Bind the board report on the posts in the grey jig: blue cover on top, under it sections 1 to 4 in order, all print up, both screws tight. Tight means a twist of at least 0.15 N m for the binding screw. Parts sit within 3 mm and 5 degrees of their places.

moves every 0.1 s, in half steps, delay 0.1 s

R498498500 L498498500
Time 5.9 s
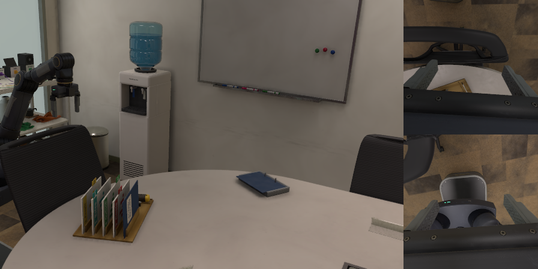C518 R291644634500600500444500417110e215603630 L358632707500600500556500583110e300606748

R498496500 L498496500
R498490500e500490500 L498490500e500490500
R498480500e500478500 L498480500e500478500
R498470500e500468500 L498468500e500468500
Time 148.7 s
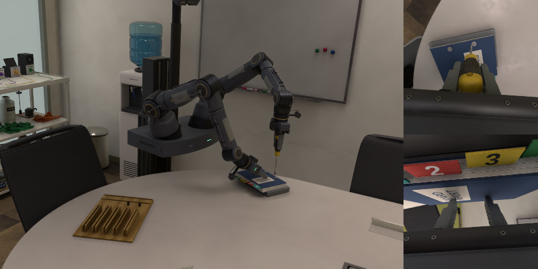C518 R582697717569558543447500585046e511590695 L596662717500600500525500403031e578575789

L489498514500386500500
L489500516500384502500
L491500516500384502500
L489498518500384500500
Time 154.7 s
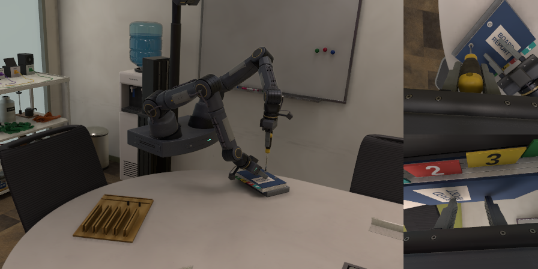C518 R583697716569558543447500585046e511591695 L588664731500600500454500411031e581572802

L502506502500596500500
L502506502500572500500
L498506500500536498500
R496506501
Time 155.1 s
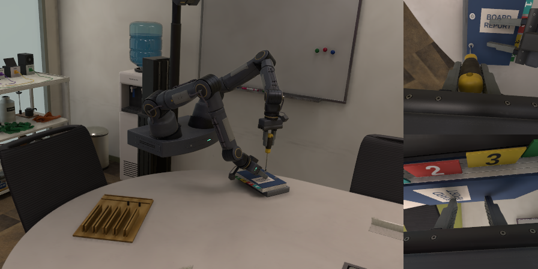C518 R583697716569558543447500585046e511590695 L588664731500600500410500456031e585575804

hold
hold
L501500504498492500500
L501494504498484500500
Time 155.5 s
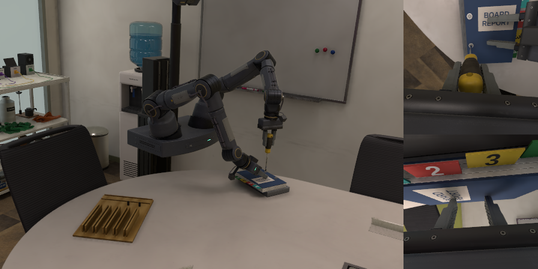C518 R582697716569558543447500585046e511590695 L588664731500600500408500460031e585575804

L500490500500484500500
L500490498502480500500
L496494503500446500500
L494496501500406500500
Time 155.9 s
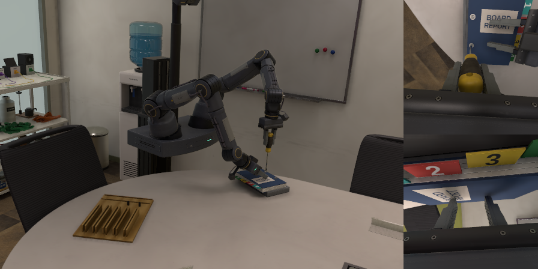C518 R582697716569558543447500585046e511590695 L588663731500600500414500449031e584574804

L494498501500384500500
L496498499500382500500
L496498501500380500500
L498498498500378500500
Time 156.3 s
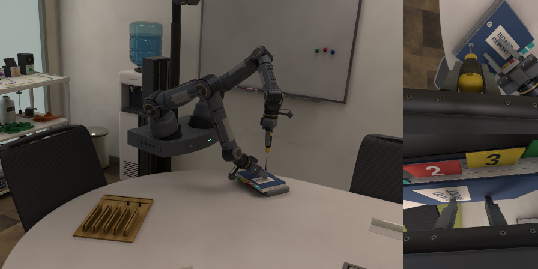C518 R582697716569558543447500585046e511590695 L588663731500600500473500404031e580570802

L498498498500378500500
L498498498500380500500
L500498500500378502500
L502498498500380502500
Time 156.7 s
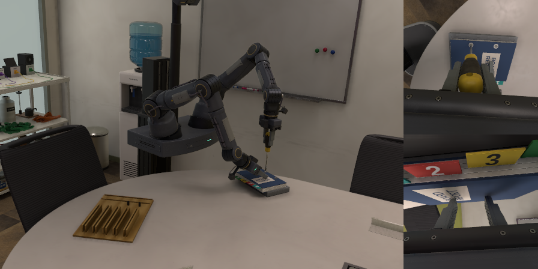C518 R582697716569558543447500585046e511590695 L587663731500600500549499413031e574565798

L500498498500382500500
L500498500500382500500
L500498500500380500500
L498498500500380500500
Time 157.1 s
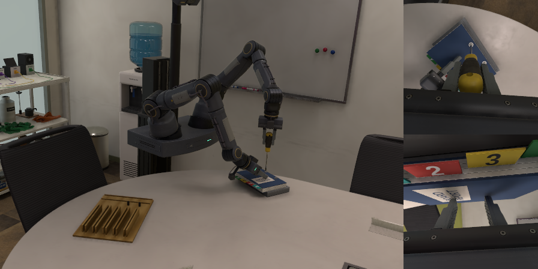C518 R582697716569558543447500585046e511590695 L588663731500600499600500495031e568562794

L498500500500380500500
L500500502500378500500
L500498502500378500500
L500498500500378500500e478496482
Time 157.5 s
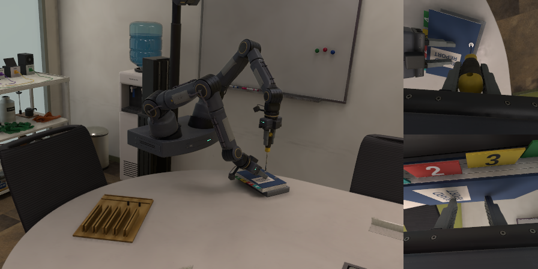C518 R582697716569558543447500585046e511590695 L588663731500600500567500574031e562560790

L500498502500380500500
L501498506498380500500
L499498504498378500500
L500500502500378502500
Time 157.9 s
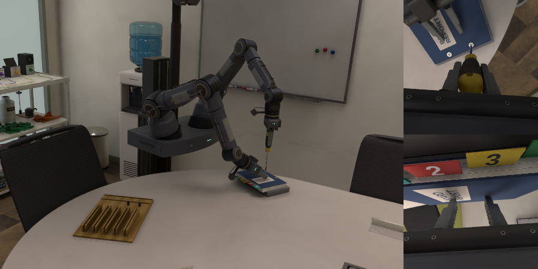C518 R582697716569558543447500585046e511590695 L588663731500600500485501599031e556558787

L500500502500380502500
L499498504500382500500
L497500505500378500500
L496506503500378500500
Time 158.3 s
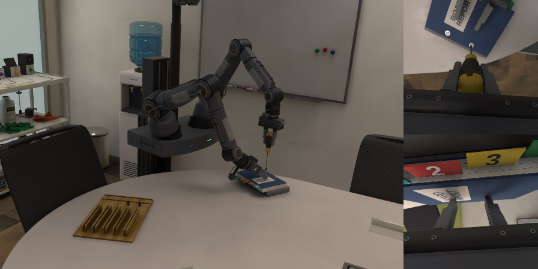C518 R582697716569558543447500585046e511590695 L589663731500600499420500560031e549558781

L496510503500382500500
L496510503500388500500
L498506502500428500500
hold
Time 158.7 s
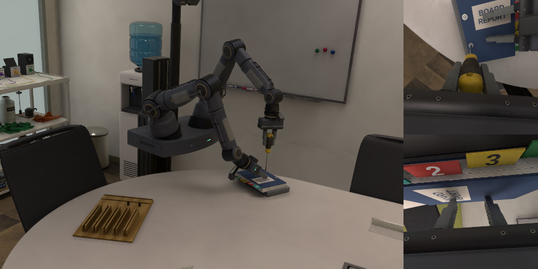C518 R582697716569558543447500585046e511590695 L588664732500600499406499466031e541559775

hold
hold
L502506502500550500500
L500506502500600498500
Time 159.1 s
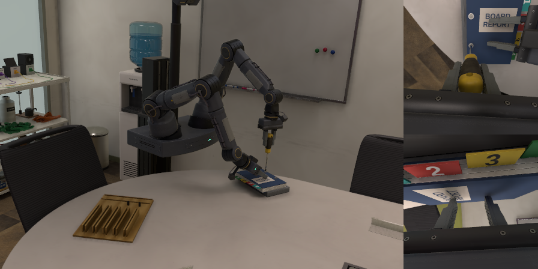C518 R582697716569558543447500585046e511590695 L588664731500600499410499455031e540560774

L500506500500622498500
L502506500500624500500
L502506500500624500500
L502506502498624500500
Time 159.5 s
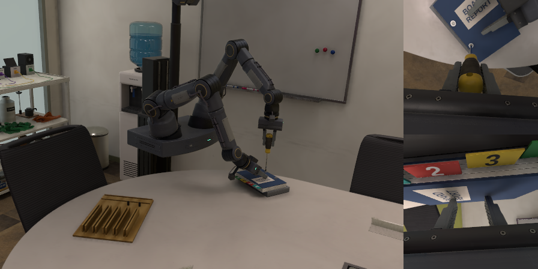C518 R582697716569558543448500585046e511591695 L588664731500600500402500522031e547559779

L500506500498626500500
L500506500498624500500
L496506499500626498500
L498506498500624500500
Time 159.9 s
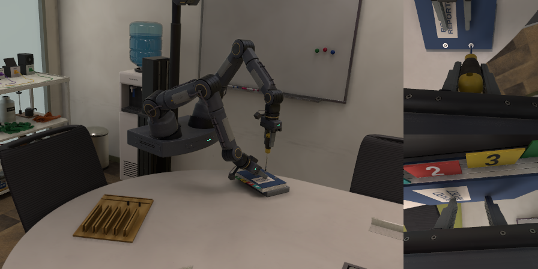C518 R582697716569558543447500585046e511591695 L588664731500600500467500594031e555559784

L498506500498626500500
L500506500498626502500
L498506502498626500500
L496506499500624500500
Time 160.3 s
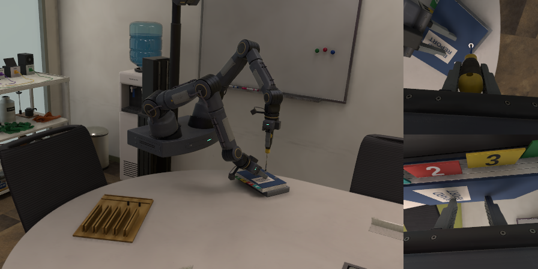C518 R582697716569558543447500585046e511591695 L588664730500600500553500585031e562561789

L496506501500626500500
L497506505498624500500
L497506505498626500500
L496506503500626500500
